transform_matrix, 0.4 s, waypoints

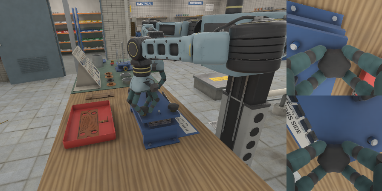R 355 -101 994, 0 0 -100, 93 -37 0, 18, tips 19 -17 129, 19 17 130, -19 17 129, -19 -18 129. L 473 116 993, 0 0 -100, 97 23 -1, 18, tips 19 17 129, 19 -17 129, -19 -17 129, -19 17 129. Base. Camera 600 641 1291, -22 -89 -41, -97 25 -3
right matrix: 0.366 0.930 -0.001 0.355 0.930 -0.366 -0.003 -0.101 -0.003 0.000 -1.000 0.994; gripper: 0.018; thumb: 0.019 -0.017 0.129; index: 0.019 0.017 0.130; middle: -0.019 0.017 0.129; ring: -0.019 -0.018 0.129
left matrix: -0.227 0.974 -0.004 0.473 0.974 0.227 -0.005 0.116 -0.004 -0.005 -1.000 0.993; gripper: 0.018; thumb: 0.019 0.017 0.129; index: 0.019 -0.017 0.129; middle: -0.019 -0.017 0.129; ring: -0.019 0.017 0.129
base: 0.000 0.000 0.000

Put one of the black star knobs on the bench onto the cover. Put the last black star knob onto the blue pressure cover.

right matrix: 0.996 0.091 -0.004 0.355 0.091 -0.996 0.005 -0.100 -0.004 -0.005 -1.000 0.992; gripper: 0.003; thumb: 0.018 0.003 0.120; index: 0.021 -0.016 0.111; middle: -0.017 -0.016 0.111; ring: -0.017 0.016 0.109
left matrix: 0.765 0.643 0.001 0.473 0.643 -0.765 -0.002 0.116 0.000 0.002 -1.000 0.992; gripper: 0.003; thumb: 0.019 -0.002 0.121; index: 0.021 0.014 0.111; middle: -0.017 0.013 0.112; ring: -0.017 -0.015 0.110
